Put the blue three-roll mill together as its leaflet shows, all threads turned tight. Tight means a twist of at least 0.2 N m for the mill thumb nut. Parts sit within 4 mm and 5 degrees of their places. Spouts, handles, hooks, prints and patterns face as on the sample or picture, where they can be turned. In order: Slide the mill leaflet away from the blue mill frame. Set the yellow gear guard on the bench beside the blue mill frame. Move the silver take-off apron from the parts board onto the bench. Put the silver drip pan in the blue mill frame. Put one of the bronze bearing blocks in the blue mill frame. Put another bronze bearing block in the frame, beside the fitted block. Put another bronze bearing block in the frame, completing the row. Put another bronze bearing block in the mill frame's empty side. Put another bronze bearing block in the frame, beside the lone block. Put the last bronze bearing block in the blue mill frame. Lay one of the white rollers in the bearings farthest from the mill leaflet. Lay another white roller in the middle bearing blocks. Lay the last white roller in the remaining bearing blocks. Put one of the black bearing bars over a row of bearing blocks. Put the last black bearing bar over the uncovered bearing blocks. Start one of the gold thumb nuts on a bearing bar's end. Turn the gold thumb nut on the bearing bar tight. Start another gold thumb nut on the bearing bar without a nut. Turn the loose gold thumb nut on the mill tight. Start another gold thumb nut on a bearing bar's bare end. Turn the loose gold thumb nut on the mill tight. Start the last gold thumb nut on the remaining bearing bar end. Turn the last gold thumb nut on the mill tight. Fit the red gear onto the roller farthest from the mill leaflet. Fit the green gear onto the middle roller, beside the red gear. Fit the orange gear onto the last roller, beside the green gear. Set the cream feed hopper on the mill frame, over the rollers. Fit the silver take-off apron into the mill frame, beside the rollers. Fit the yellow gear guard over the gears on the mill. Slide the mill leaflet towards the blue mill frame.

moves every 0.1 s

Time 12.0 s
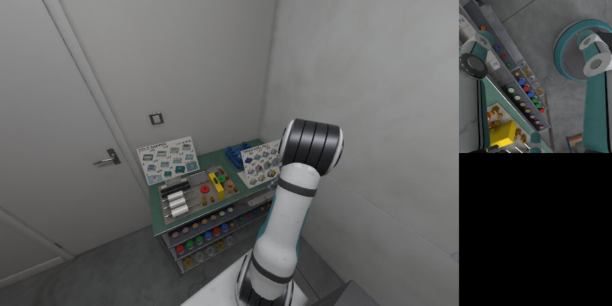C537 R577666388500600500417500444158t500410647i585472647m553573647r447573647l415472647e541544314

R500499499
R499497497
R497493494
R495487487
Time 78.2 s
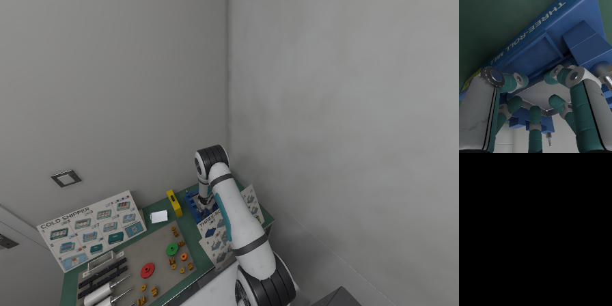C537 R462732409492591540448462576041t500471646i533488648m517523647r483522646l472493647e488582347

R483467501501497503500i497502499
R471471503500494505500i494503499l500499500
R470478503500493505500t500501500i494503499
R480488501500496503500
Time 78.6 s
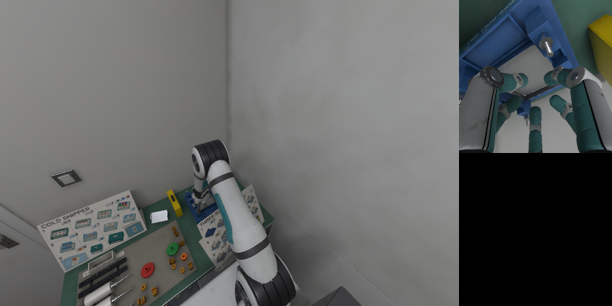C537 R451720411483590540445458572042t500470646i530490647m517523647r483523646l472492647e488574342

R489493500500498502500
R492495500500498502500i499500500
R493495500500498502500
R493496499500498501500
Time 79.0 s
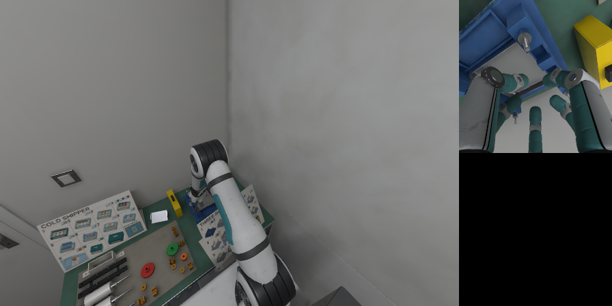C537 R447717411480590539444457570042t500471646i528491646m517523647r483523646l472492647e487574341

R492496499500498501500
R492496498500498501500
R492496498500498502500
R492495499500497502500
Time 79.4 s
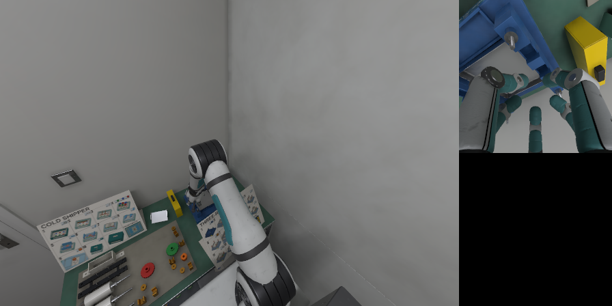C537 R442716410477589538442456568042t500471646i528491646m517523647r483523646l472492647e486573340

R483495492499494503500
R469494482498491504500
R462496474497489505500
R462498469496488505500
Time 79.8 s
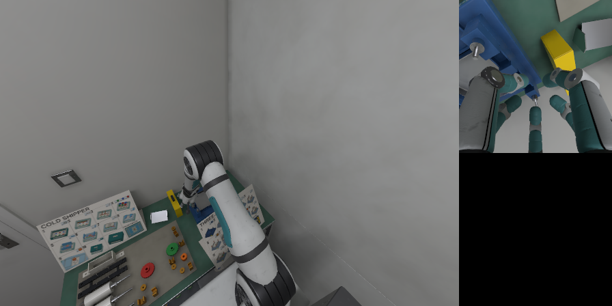C537 R429714403468589532436455562042t500471646i528491646m517523647r483523646l472491647e482573338

R467503467495488503500
R473509467493489502500
R482518467492490499500
R491525468491491497500
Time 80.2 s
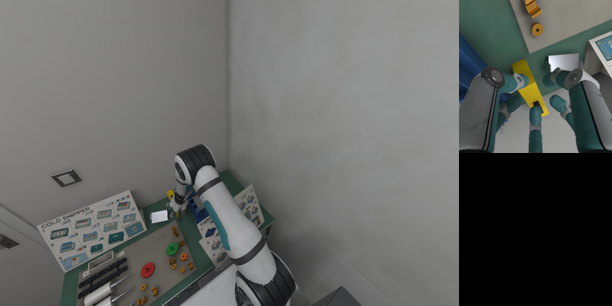C537 R417719388462591517427460555042t500471646i528491646m517523647r483523646l472491647e477576335

R496527471491492494500
R499526473492493492500
R500524477495494491500
R500521479497495490500
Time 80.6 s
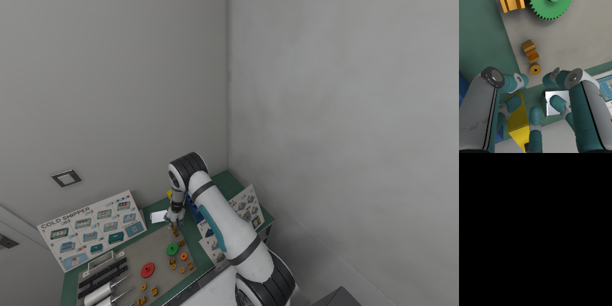C537 R416731375472596503417475550042t500471646i528491646m517523647r483523646l472491647e470583335

R500518482498495490500
R500515485500495491500
R501510489501497493500
R501505493500498496500
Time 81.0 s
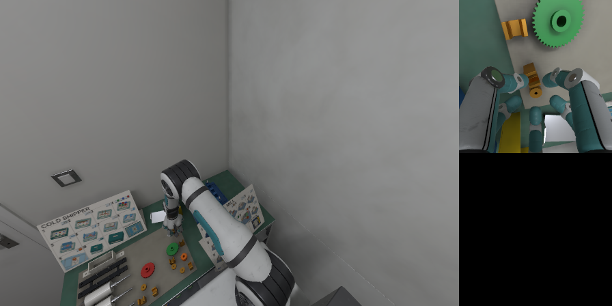C537 R416738369486599501412487545042t500471646i528491646m517523647r483523646l472491647e465589333

R501502496500499498500
R501500499
hold
hold
hold
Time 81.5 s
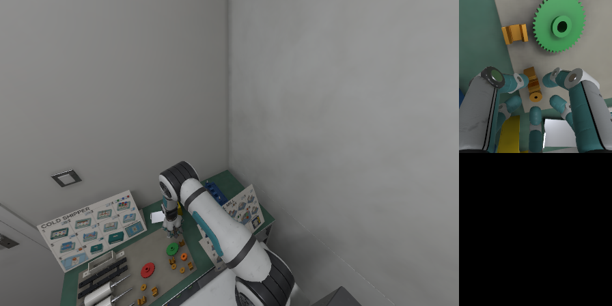C537 R416739368488599501411489544042t500471646i528491646m517523647r483523646l472491647e464589333

R501502500500499500500
R501505499
R501509498
R502512499499499500500
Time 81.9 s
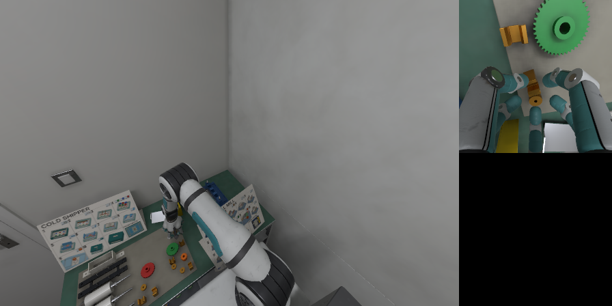C537 R416742367488599500410489543042t500471646i528491646m517523647r483523646l472491647e463592333

R502513499
R502511500
R501507499
R501503499
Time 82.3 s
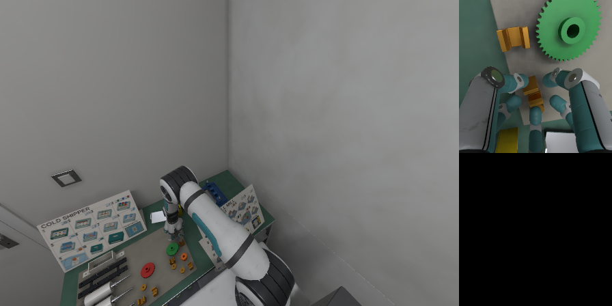C537 R416747367488599500410489542042t500471646i528491646m517523647r483523646l472491647e462596334

hold
hold
Ri499500500m499498500r501499500l503500500
Rt500504501i495501500m497496500r503496500l506502500
Rt500508501i492503500m495493500r505493500l509503500
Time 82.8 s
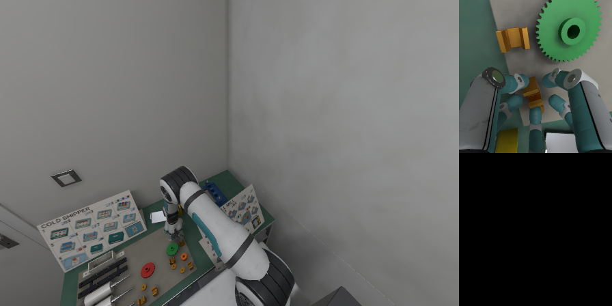C537 R416747367488599500410489543037t500473647i525492647m516521647r485521647l476492647e462596334

Rt500510500i490503500m493491500r506491500l511503499
Rt500508500i490503500m496495500r504494500l506502499
Rt500501500i495502500m496495500r500500499l506502500
Rt500503498i499501499m499498499r502496498l502501499
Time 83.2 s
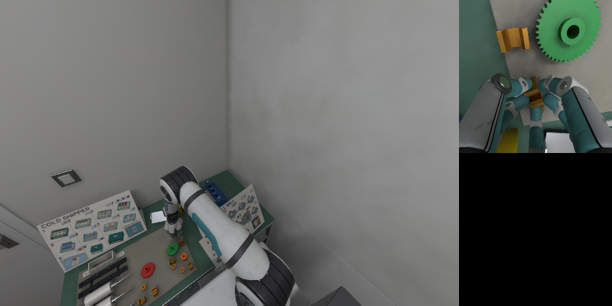C537 R416747367488599500410489543026t500478648i517495647m511515647r487519647l484495647e462596334

Rt500507497i496501497m496494497r505491496l506502497
Rt500509496i492502495m494493495r508488494l508502495
hold
Rl506501497
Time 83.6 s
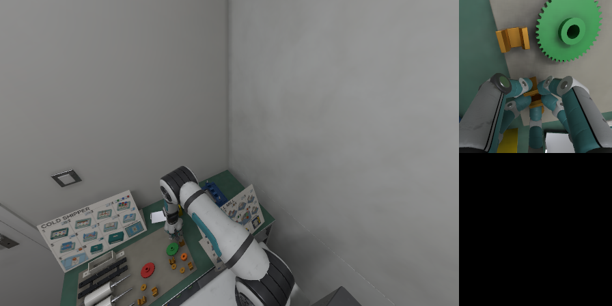C537 R416747367488599500410489543023t500479647i516495645m510513646r488517647l486496645e462596334

R502498500i494501498l504501498
R501496500t500506497i497500499m497498498r505492496l501500499
R501491500
R501487500t500507497
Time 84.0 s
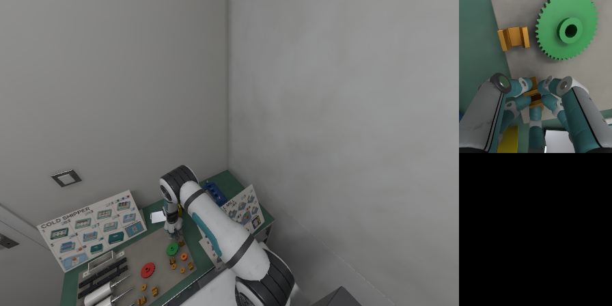C537 R416745367488599499410489543023t500479647i516495646m510513646r487517647l486495645e462595334

R501484500
R501483500t500508496r506491495l502501499
R502486500i496500498m496497498l503501499
R502490500t500509495i495500497m495496497r507490494l504501498
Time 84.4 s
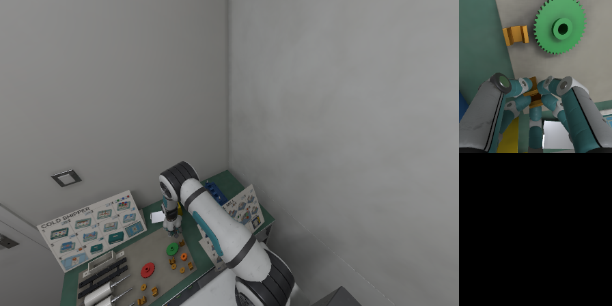C537 R416739367488599500410489543023t500479647i516495646m510513646r487517647l486496645e464590333

R501494500i494500497
Rt500509496
hold
Ri495500498
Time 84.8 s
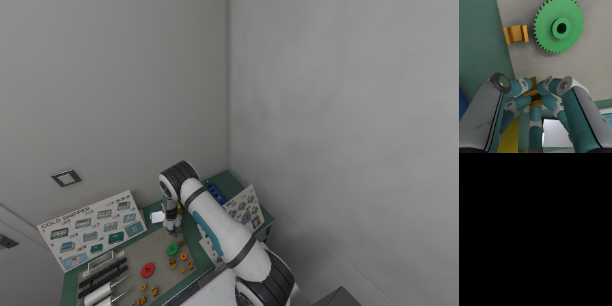C537 R416738367488599500410489543023t500479647i515495645m510513646r488517647l486496645e464589333

R501497500
R502492503500501500500
R503485507
R505473514500502500500
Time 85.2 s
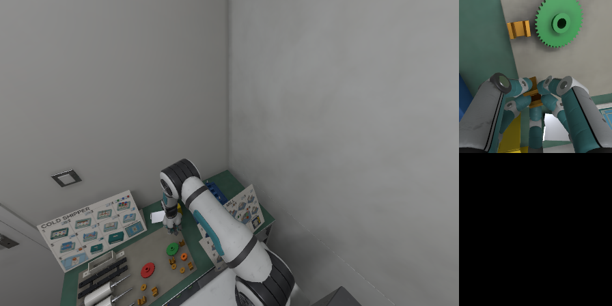C537 R416735369488599500410489543023t500479647i515495646m510513646r488517647l486496645e465587333

R506463521500504499500
R508458526501505499500
R509459530501505499500
R510469537500504499500r507489494l503501499
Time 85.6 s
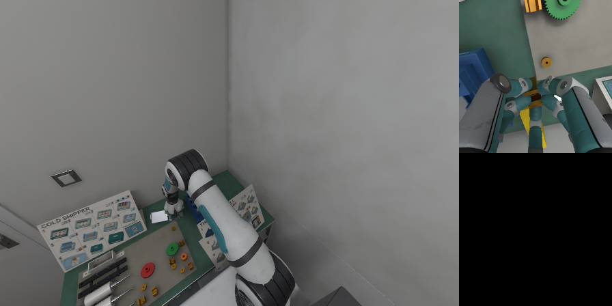C537 R419716383489599501414490550023t500479647i515495646m510513646r488517647l486496645e472578333

R510481543500504499500
R512491548501505499500
R513498551501505499500
R513502553501504499500t500510495i495499498m495498498
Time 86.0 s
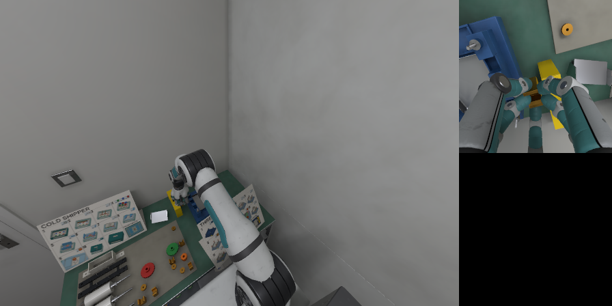C537 R424714405491600502417491556023t500479647i515495646m509513646r488517647l486496645e476583340

R513504551501504499500
R511508544501504499500
R509512535501503500500
R507511521501502500500
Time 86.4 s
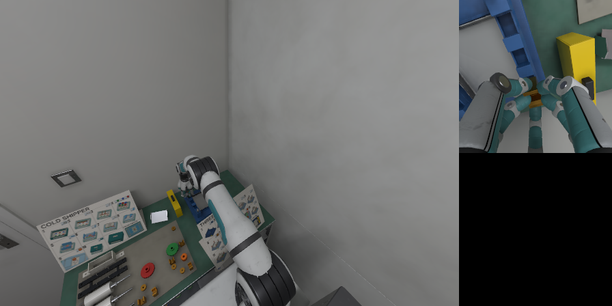C537 R428719422492600503420492560023t500479647i515495646m509513646r487517647l486496645e479597349

R504508510
hold
Rr508489493
hold
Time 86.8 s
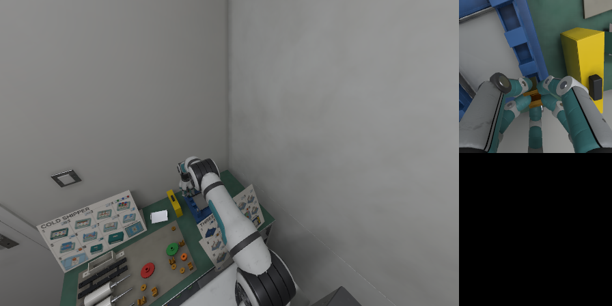C537 R428720424493600504420492560023t500479647i515495646m509513646r488517647l486496645e479601350

hold
R500500500
R500502500
R500504500500501499500
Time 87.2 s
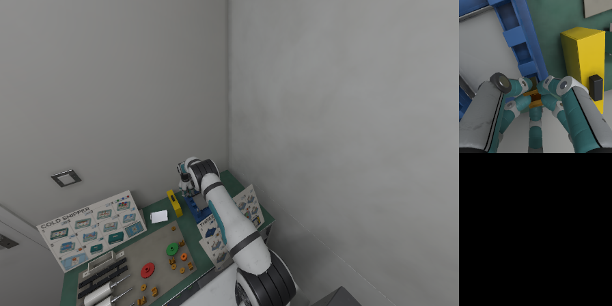C537 R428721424493600504421492560023t500479647i515495646m509513646r488517647l486496645e479601351

R501506499
R501508499
R501509500
R501508500
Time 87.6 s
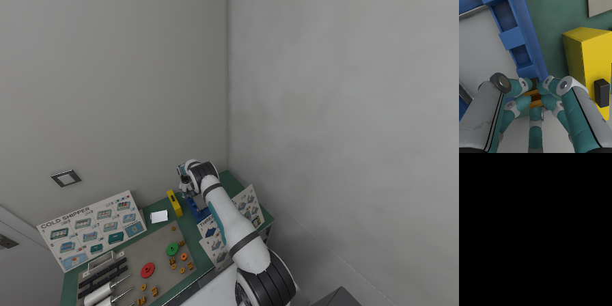C537 R427726424494600504421493561023t500479647i515495646m509513646r488517647l486496645e478605351

R501506499
R501503499
R501501499
hold
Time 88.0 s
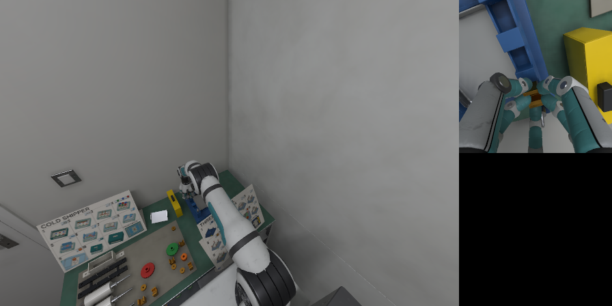C537 R427727424494600504421493561023t500479647i515495646m509513646r488517647l486496645e478607351

R501499500
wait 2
Rt500508496i497499499m497498498r506491495l502501499
Rt500503499i499500500m499499500r502497499l501500500
Rt500499500i501500500m500501500r500501500l499500500
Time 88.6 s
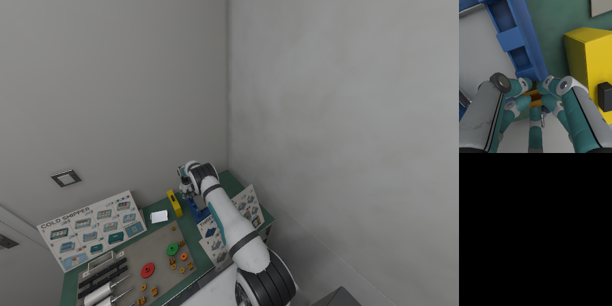C537 R427727424494600504421493561023t500479647i516495646m510513646r487517647l486496646e478607351

Rm500501500
Rt500499500m500501500r500501500l499500500
Ri501499500m501501500r500501500l499500500
Rt500497500i503499500m502503500r498502500l497499500
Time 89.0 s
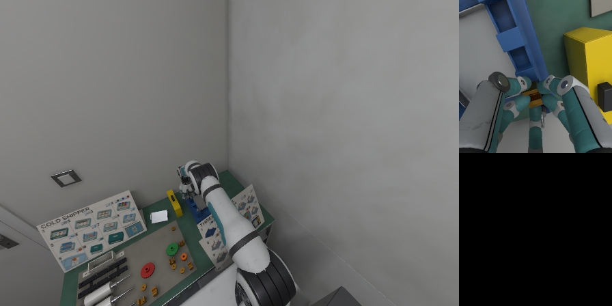C537 R427727424494600504421493561026t500477648i517495646m510514646r487518648l485495646e478607351

Rt500493499i508497500m505507500r496506499l490497500
Rt500494499i508497500m505507500r495507499l489496500
Rt500498499m504506500r497505499l492497501
Ri504499501
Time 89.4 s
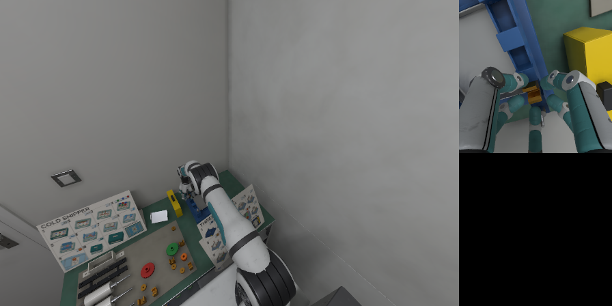C537 R427727424494600504421493561040t500471647i524492646m515521646r483523646l475492646e478607351

hold
Rt500501500l499500500
R501497499
R501493499t500499500i502499500m501501500r499503501l498500500
R500487495r500502501
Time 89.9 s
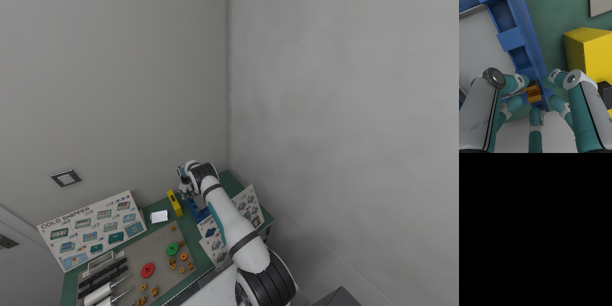C537 R427726424494600504421493561041t500472647i526492647m516522646r482524646l474492646e478606351

R499484489m501501500r500500501
R496486479499502499500
R494492467498503499500r501498500
R491499457498503499500
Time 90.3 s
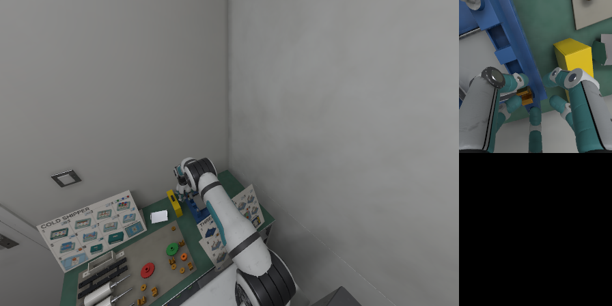C537 R426721417494600503422494562043t500471647i528491647m517523646r482525647l473491647e476596347

R490504452498504499500
R489507450498504499500
R489507449498504499500
R489506449498504499500
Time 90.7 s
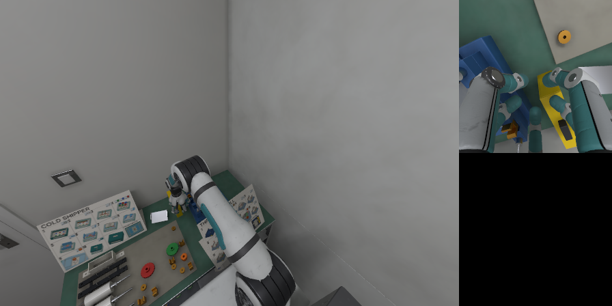C537 R420724393496600501426497567042t500471647i528491647m517523646r483524647l473491647e471589339

R489506450498504499500
R490507450498504499500
R490506450498504499500
R489506449498504498500
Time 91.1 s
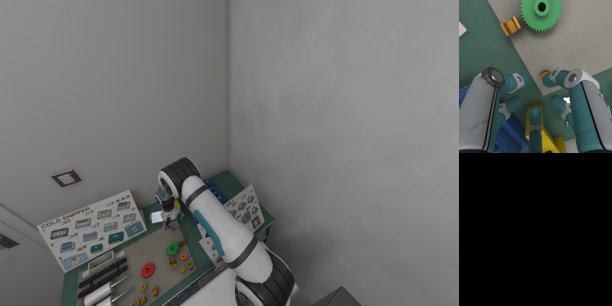C537 R416727371498600499431500572042t500471647i528491647m517523646r483524647l473491647e465584331

R489506450498505499500
R489506450498504499500
R490506450498504499500
R490507450498504499500
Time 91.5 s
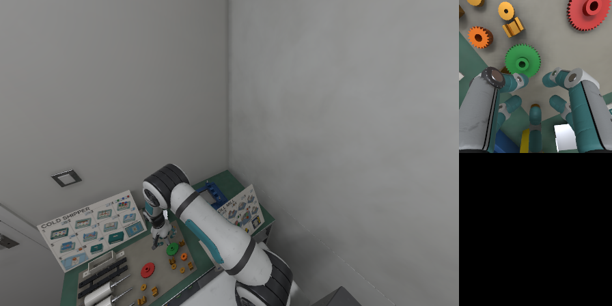C537 R410730348501600496436503577042t500471647i528491647m517523646r483524647l473491647e459583321

R489507450498504499500
R490507449498504498500
R490506450498504498500
R489506450498504499500
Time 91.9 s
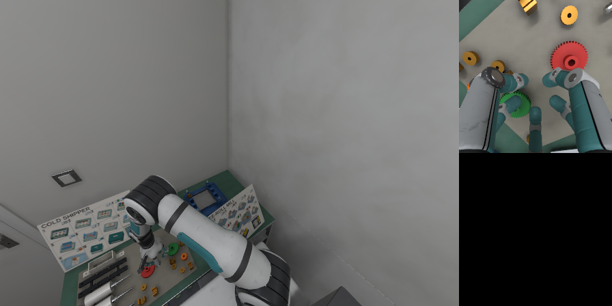C537 R406734326503600494441507580042t500471647i528491647m517523646r483524647l473491647e452584310

R489506450498504499500
R489506450498504499500
R490506451498504499500
R491506454498504499500
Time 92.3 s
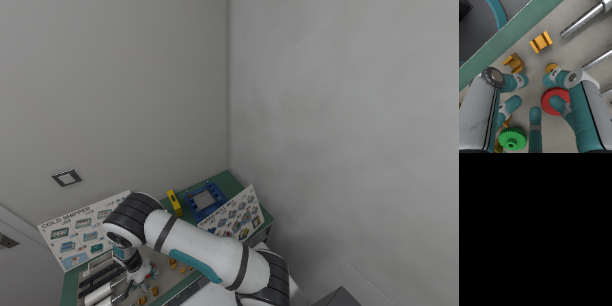C537 R401737304505600492446510584042t500471647i528491647m517523646r483524647l473491647e447586298

R492505460498503499500
R494503472499502499500
R497501484499502500500
R499500493
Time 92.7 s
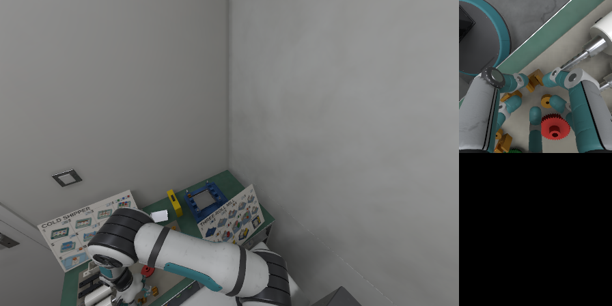C537 R398739291506599490450512586042t500471647i528491647m517523646r483524647l473491647e445588291

R501499498
hold
hold
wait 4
R501499501
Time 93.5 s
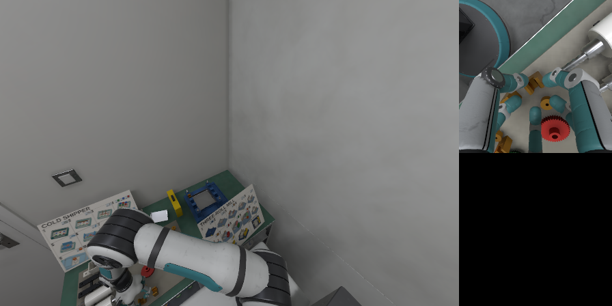C537 R397739290506599489450512586042t500471647i528491647m517523646r483524647l473491647e445589290

hold
hold
hold
R502501499
R503505499
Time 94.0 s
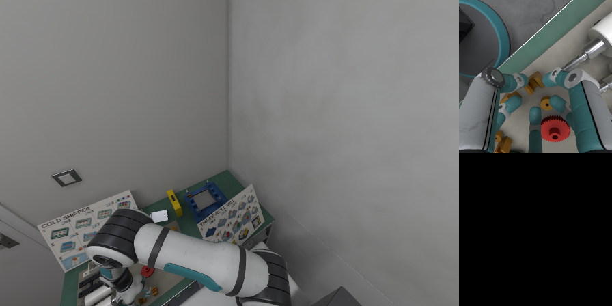C537 R398740290506599489450512586042t500471647i528491647m517523646r483524647l473491647e445589290

R503509499
R503511499
R503512499
R502511499
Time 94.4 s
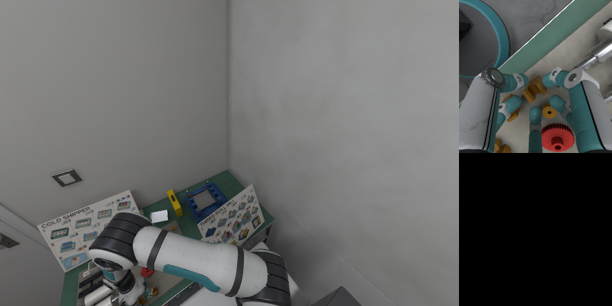C537 R398745290506599489450512586042t500471647i528491647m517523646r483524647l473491647e443593290

R502506500
R502502500
R501500500
hold
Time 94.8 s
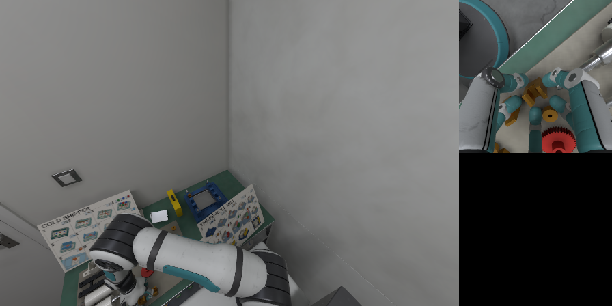C537 R398747290506599489450512586042t500471647i528491647m517523646r483524647l473491647e443594291

hold
Rt500502500i498501500m499499500r502498500l502500500
Rt500505500i495502500m497496500r504495500l505501500
Rt500508500i492503500m495494500r505493500l508502500
Rt500510500i490503500m494492500r506491500l510503500
Rt500506500m494492500r504495500l505502500
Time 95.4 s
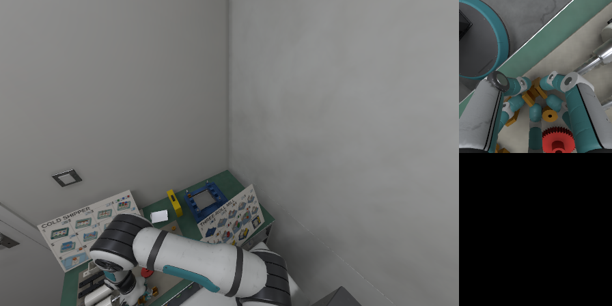C537 R398747290506599489450512586028t500479647i522493647m513518647r487518647l479493647e443594291

Rt500505500i499500499m497496500r504495499l500500499
Rt500501499i497501498m499499499r502498498l504501498
Rt500503498i492503496m497496496r504494496l509503496
Rt500505497i488504495m495493495r506491495l513504495
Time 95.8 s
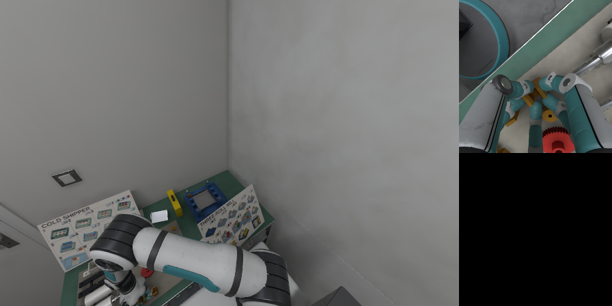C537 R398747290506599489450512586019t500483646i521493647m510515646r490514646l479493647e443594291

hold
hold
hold
hold
R501498500
